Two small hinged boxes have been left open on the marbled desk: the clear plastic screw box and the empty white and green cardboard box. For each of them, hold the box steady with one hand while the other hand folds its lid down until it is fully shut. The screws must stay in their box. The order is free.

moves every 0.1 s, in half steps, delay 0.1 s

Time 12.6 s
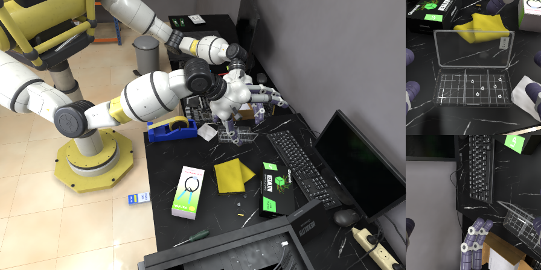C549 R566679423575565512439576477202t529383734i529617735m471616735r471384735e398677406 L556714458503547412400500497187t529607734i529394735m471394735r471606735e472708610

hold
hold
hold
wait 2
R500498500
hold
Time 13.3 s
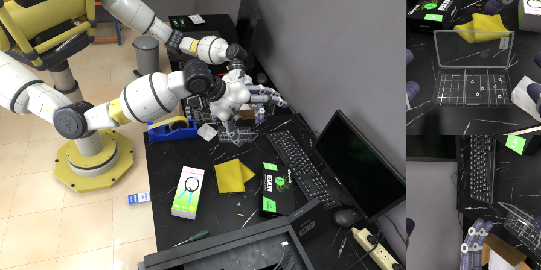C549 R567679422576564512439576477202t529383734i529617735m471616735r471384735e397677406 L556714458503547412400500497187t529607734i529394735m471394735r471606734e472708610

hold
L500518494508500500500
L500538489517500500500
L500550486517500500500
L500550492511500500500
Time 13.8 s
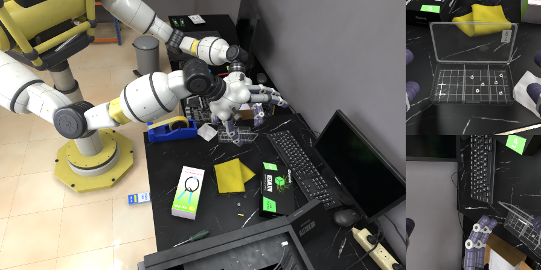C549 R567679422576564512439576477202t529383734i529617735m471616735r471384735e397677406 L556721456502554416400500497187t529607734i529394735m471394734r471606734e474706607

L500542497
R500500500 L500534500
L500520500e493512496
hold
R500500500
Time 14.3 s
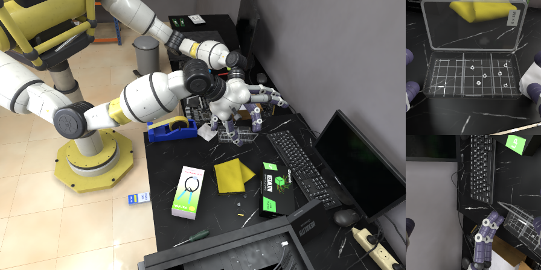C549 R567679422576564512439576477202t529383734i529617735m471616735r471384735e397677406 L556728456502556417400500497187t529607734i529394735m471394734r471606734e473708606

hold
R501502501 Lt500493500i500505499m500506500r500494500
R510512502 Lt500489500i500511499m500511500r500489500
R518524502 Lt500494500i500500499m500501500r500499500
R523532503 Lt500499501i500502501m500503501r500497501
